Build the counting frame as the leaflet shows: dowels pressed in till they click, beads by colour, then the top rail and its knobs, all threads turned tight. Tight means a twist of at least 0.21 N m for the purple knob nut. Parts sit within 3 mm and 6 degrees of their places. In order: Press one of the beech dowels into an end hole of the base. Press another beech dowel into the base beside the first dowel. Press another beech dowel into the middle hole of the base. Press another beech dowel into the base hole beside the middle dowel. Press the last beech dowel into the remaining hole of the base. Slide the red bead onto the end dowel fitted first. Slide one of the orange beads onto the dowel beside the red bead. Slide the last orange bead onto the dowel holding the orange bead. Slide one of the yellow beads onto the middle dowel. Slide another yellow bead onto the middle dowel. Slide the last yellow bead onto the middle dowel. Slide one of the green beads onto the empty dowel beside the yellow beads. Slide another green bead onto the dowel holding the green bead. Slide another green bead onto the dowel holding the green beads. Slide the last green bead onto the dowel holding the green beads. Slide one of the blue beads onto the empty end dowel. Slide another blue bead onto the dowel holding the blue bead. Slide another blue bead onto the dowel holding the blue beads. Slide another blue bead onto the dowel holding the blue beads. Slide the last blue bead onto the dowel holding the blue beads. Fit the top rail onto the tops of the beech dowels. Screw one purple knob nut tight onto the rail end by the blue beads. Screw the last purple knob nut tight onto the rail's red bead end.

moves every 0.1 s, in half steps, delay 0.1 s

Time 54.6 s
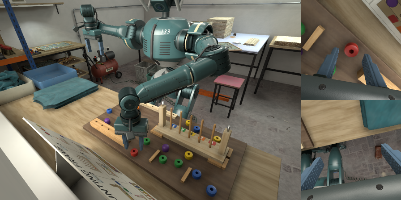C532 R420567494500600501421500562110e406540562 L484622358500600499401501514046e553545379

hold
L502514500
L501526498
L500534500
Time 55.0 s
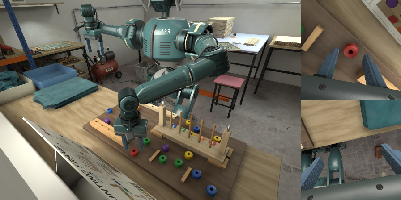C532 R420567494501600501421500562110e406540562 L484623358500600499401501513046e553546379

L498530500498500500491
L500520500
L502510500
hold
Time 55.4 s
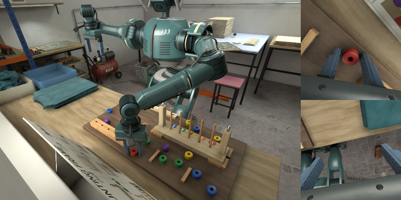C532 R420567494501600501421500562110e406540562 L484629358500600499401501513037e552549379

hold
L500500500500500500488
hold
hold
